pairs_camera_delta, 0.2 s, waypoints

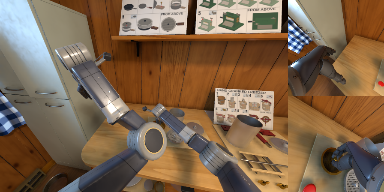R 112 215 739, -4 88 48, 43 -42 80, 6, tips 15 37 124, 24 56 125, 5 58 125, -10 40 63, -21 39 57. L -211 9 471, 25 74 63, 75 27 -61, 96, tips 15 12 123, 21 -106 124, 4 -106 125, -13 -107 122, -28 -104 102. Base. Camera 1363, 0 -89 -46

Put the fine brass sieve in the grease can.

R: position x=-1 y=-1 z=+0 rotation rx=+0.0 ry=-0.4 rz=-0.1 grip=-6 thumb thumb_x=+2 thumb_y=+19 thumb_z=-8 index index_x=-2 index_y=-9 index_z=-3 middle middle_x=+0 middle_y=-10 middle_z=-5 ring ring_x=+0 ring_y=+0 ring_z=-2 little little_x=+0 little_y=+1 little_z=-2 | L: position x=+0 y=+0 z=+0 rotation rx=+0.1 ry=+0.0 rz=+0.0 | base forward=+0 left=+0 turn_left=+0.0
